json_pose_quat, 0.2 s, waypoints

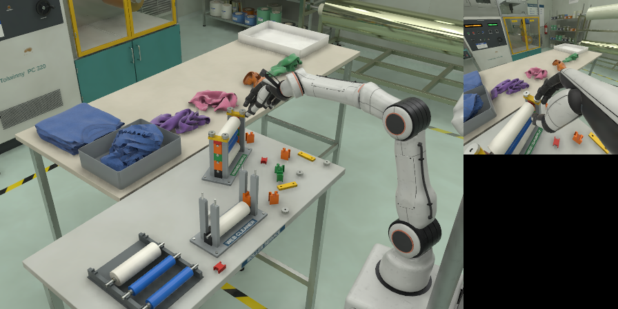R 765 -236 239, 57 22 -79, 44 -90 7, 36, tips 21 38 176, 34 95 178, 9 95 178, -14 57 94, -30 55 84. Base. Camera -46 1205 1103, 44 -71 -54, -85 -53 0
{"arm": {"position": [0.765, -0.236, 0.239], "rotation": [0.040, -0.920, -0.224, -0.320], "gripper": 0.036, "thumb": [0.021, 0.038, 0.176], "index": [0.034, 0.095, 0.178], "middle": [0.009, 0.095, 0.178], "ring": [-0.014, 0.057, 0.094], "little": [-0.030, 0.055, 0.084]}, "base": [0.000, 0.000, 0.000]}

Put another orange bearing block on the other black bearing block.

{"arm": {"position": [0.782, -0.310, 0.222], "rotation": [0.049, -0.901, -0.282, -0.325], "middle": [0.009, 0.095, 0.177], "little": [-0.031, 0.056, 0.084]}}
